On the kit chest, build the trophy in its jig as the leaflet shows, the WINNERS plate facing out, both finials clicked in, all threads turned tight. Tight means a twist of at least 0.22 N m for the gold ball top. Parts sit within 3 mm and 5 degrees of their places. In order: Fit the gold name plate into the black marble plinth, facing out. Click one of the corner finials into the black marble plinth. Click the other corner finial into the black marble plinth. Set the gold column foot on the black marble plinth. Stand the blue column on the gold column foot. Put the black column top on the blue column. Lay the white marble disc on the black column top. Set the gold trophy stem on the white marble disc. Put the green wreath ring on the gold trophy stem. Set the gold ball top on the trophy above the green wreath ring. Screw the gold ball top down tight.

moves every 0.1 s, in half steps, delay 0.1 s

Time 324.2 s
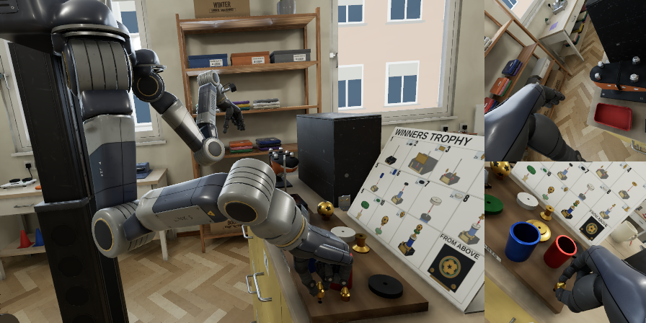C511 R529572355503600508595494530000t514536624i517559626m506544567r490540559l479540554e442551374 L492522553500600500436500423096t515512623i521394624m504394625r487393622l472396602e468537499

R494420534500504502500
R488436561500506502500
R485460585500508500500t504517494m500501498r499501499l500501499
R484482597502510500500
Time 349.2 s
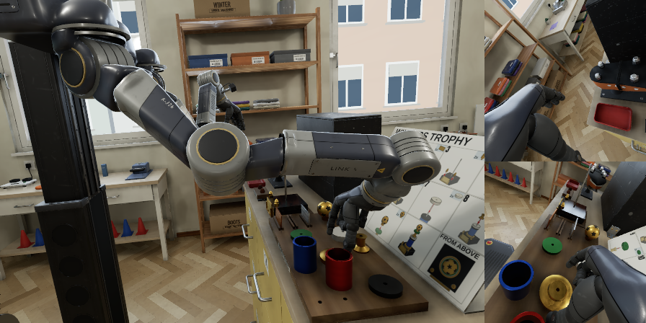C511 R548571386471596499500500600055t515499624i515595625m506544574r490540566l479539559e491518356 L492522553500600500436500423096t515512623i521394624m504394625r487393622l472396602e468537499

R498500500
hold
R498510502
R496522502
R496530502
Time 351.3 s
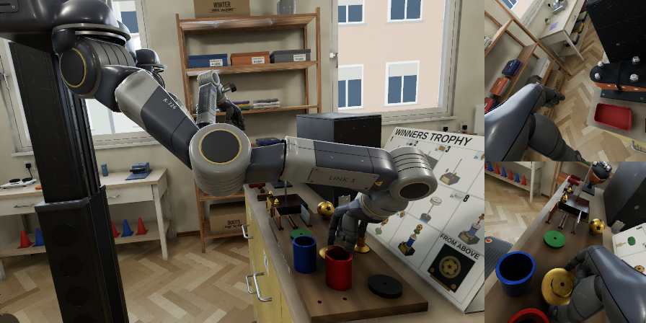C511 R548575387471596500500501600041t515509625i515585626m506544569r491540561l479540555e490518356 L492522553500600500436500424096t515512623i521394624m504394625r487393622l472396602e468537499

R486430559500504500500m500500497r500500497l500500498
R483440579500506500500
R482448591500506502500m500500497r499501498l500501498
R484450591500506502500e507502518
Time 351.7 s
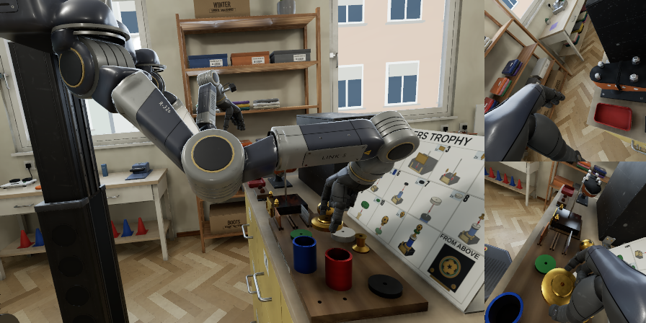C511 R545561401471596501504500600040t515509625i515585626m506544566r491540558l479541553e489521358 L492522553500600500436500423096t515512623i521394624m504394625r487393622l472396602e468537499

R482452591500508500500e511500519
R482452589500508500500m500501499r500501499l500501499e513498523
R482452589502506500500
R482452589502506500500
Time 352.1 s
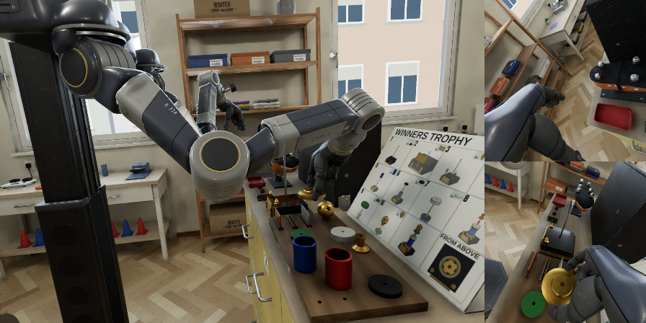C511 R542550421471596502509501600041t515509625i515585626m506544563r490541557l478542551e492521362 L492522553500600500436500424096t515512623i521394624m504394625r487393622l472396602e468537499

R482452591500508500500t502512499r500502499
R482452591500508500500
R483452589502506500500
R483452587500506500500e526474540
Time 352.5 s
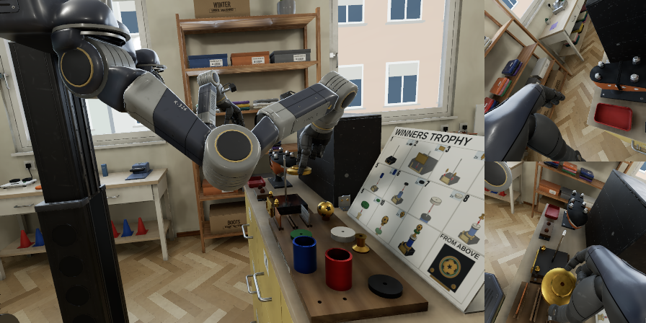C511 R538540442470595504514501599041t516509624i515585626m506545563r490543556l478542551e496518371 L492522553500600500436500423096t515512623i521394624m504394625r487393622l472396602e468537499

R483452587500508498500e527470542
R483454587500508498500e523472546
R483470573502506500500e517480543
R486492557502504500500
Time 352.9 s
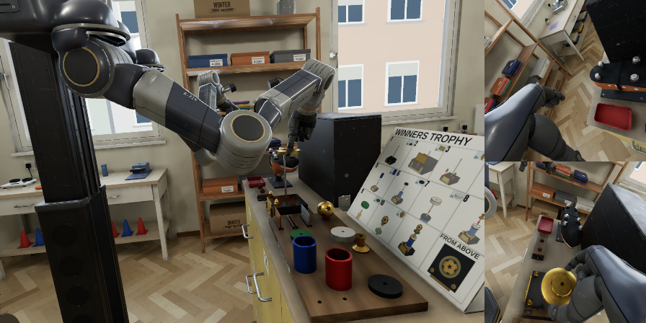C511 R535530461471596505519501598041t516509624i515585626m506545563r490543556l478542551e501512381 L492523553500600500436500423096t515512623i521394624m504394625r487393622l472396602e468537499

R492514534
R495526512
R498520500
hold
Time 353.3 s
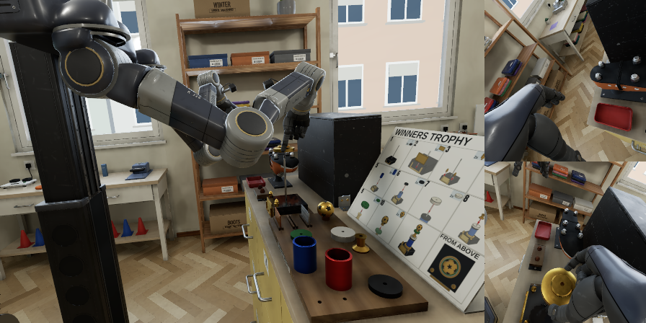C511 R534533468471596506521501598041t516509624i515585626m506545563r490543556l478542551e501514383 L492523553500600500436499423096t515512623i521394624m504394625r487393622l472396602e468537499

hold
Rt500512499
hold
hold
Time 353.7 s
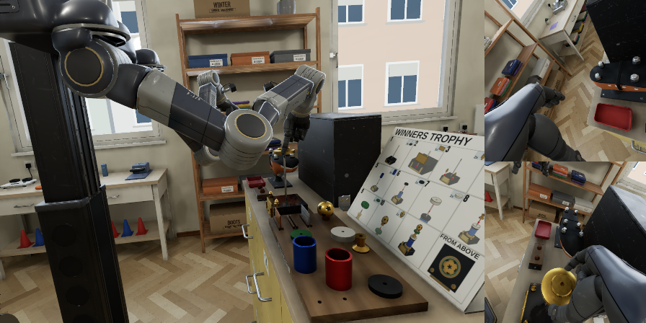C511 R534534468471596506521500598041t516509624i515585626m506545563r490543556l478542551e501514383 L492523553500600500436500423096t515512623i521394624m504394625r487393622l472396602e468537499

R498504498500502500500
R498508498
R496508498
R498508498
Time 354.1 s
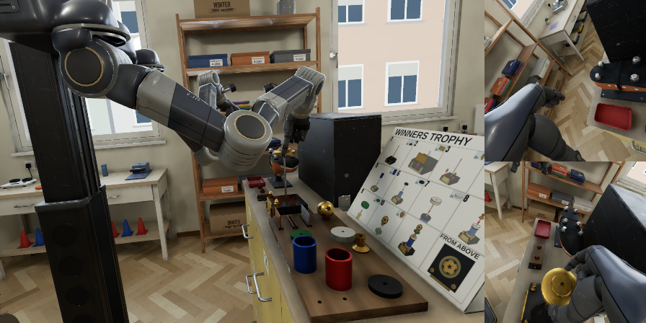C511 R534535468471596506522500598041t516509624i515585626m506545563r490543556l478542551e500515383 L492523553500600500436499423096t515512623i521394624m504394625r487393622l472396602e468537499

R498508498
R498508498
hold
hold
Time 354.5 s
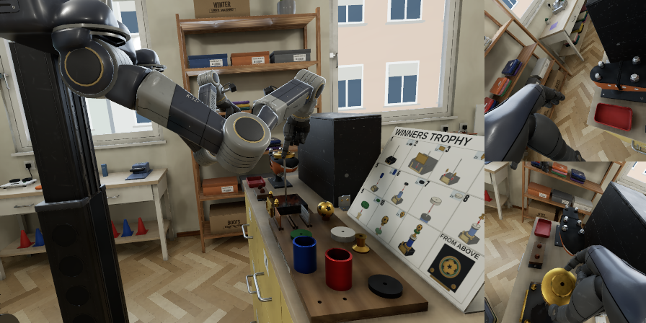C511 R534537468471596506522500598041t516509624i515585626m506545563r490543556l478542551e500515383 L492523553500600500436499423096t515512623i521394624m504394625r487393622l472396602e468537499

hold
R496516498
R496534498
R498552498
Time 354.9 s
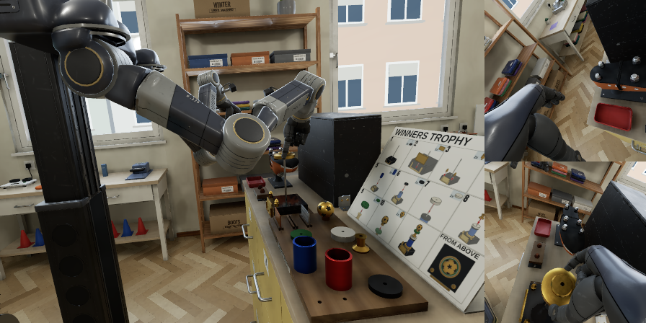C511 R534540468471596506522500598041t515509624i515585626m506545563r490543556l478542551e499517383 L492523553500600500436500423096t515512623i521394624m504394625r487393622l472396602e468537499

R498562498
R496568500
R498568500e486518501
R498568498e488516501
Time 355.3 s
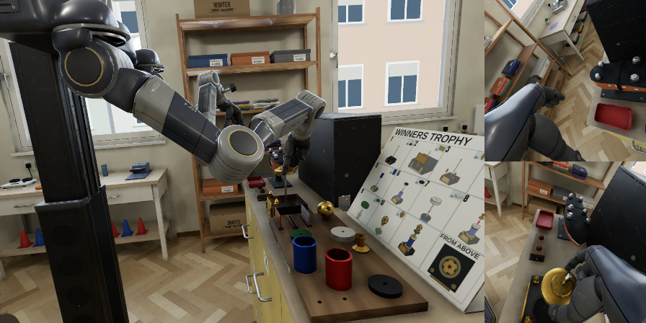C511 R534556468471596506521501598041t515509624i515585626m506545563r490543556l478542551e495523383 L492523553500600500436499423096t515512623i521394624m504394625r487393622l472396602e468537499

R498568498
R496566498
R498560498t500509500i501490500
R498544498t500503500i500497500
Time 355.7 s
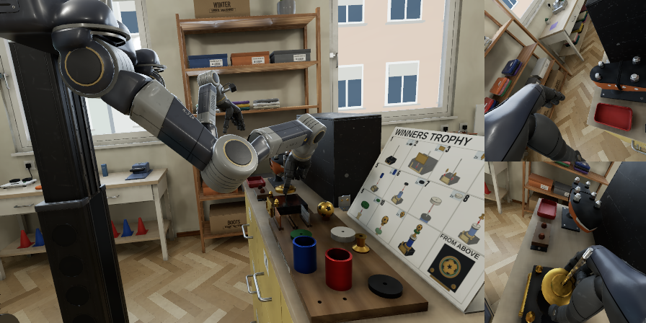C511 R534569468471596506521501598041t515509624i515585626m506545563r490543556l478542551e491527384 L492523553500600500436499423096t515512623i521394624m504394625r487393622l472396602e468537499

R498524498t500499500i500501500
R498508498t500498500i500502500
Rt500497500i500503500
Rt500496500i500504500
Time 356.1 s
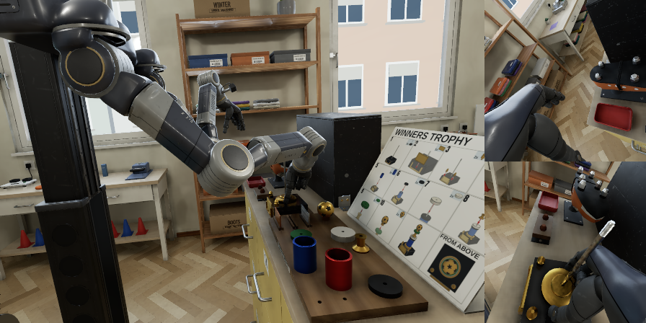C511 R534574468471596506521500598045t515506624i515588626m506545563r490543556l478542551e491528385 L492523553500600500436500423096t515512623i521394624m504394625r487393622l472396602e468537499

Ri500503500
R498496498t500497500m500499505r500498504l501498503
R498484498i500501500m500498507l500499503
R502466498m500498508r500498507l500499504
R514444495m500500506r500500504l500499502
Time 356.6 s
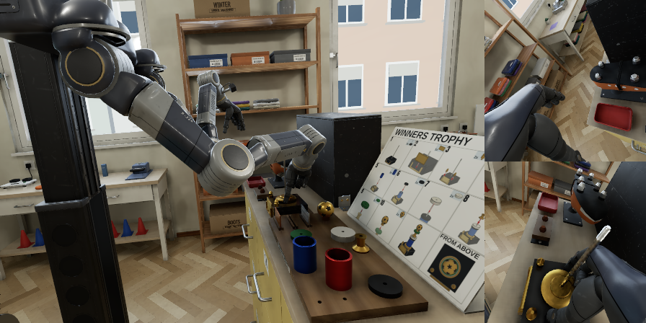C511 R534570468471596506522500598049t515503624i515590626m506543570r490541560l478541554e491527384 L492523553500600500436499424096t515512623i521394624m504394625r487393622l472396602e468537499

R525432488t500504500i500497500m500501505r500499506l501498506
R522442467500504500500t500505500e517478479
R512464443500510500500t500505500i500497500e499498458
R497482418500516500500t500503500i500496500l500500501e476520440
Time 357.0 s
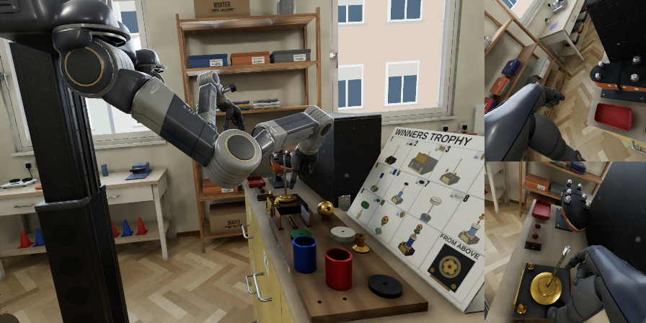C511 R539559461472596507525500597044t515507624i515588626m506544574r490540566l479539560e494523379 L492523553500600499436499424096t515512623i521394624m504394625r487393622l472396602e468537499

R486494401500520500500t500504500m500500499e456534431
R484498395500522500500t500501500i500499500m500499500
R484498395500522500500t500503500i500498500
R484500395498520500500t500499500i500500499
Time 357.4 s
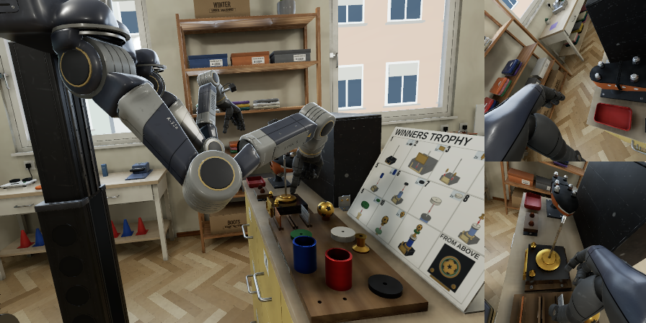C511 R537558439474596512541500591040t515509624i515585626m506543574r490540566l479539560e482532365 L492522553500600500436500424096t515512623i521394624m504394625r487393622l472396602e468537499

R484500397498520500500
R484498397500520500500i500501500
R484498397500520500500m500501500e444518466
R484500395498522500500
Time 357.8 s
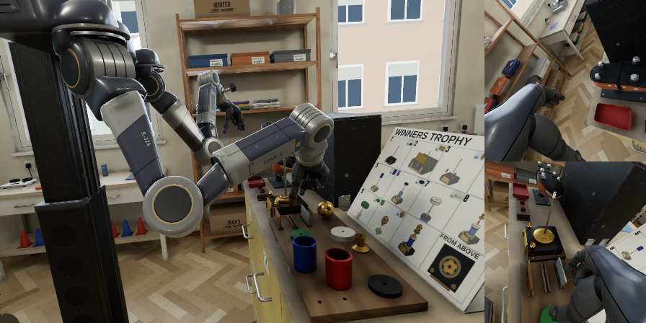C511 R534558416477596516555499583041t515509624i515585625m506543574r490540566l479539560e467538357 L492523553500600500436499424096t515512623i521394624m504394625r487393622l472396602e468537499

R484500395498522502500
R484498397498520502500
R484498399498520500500
R486500409500518500500
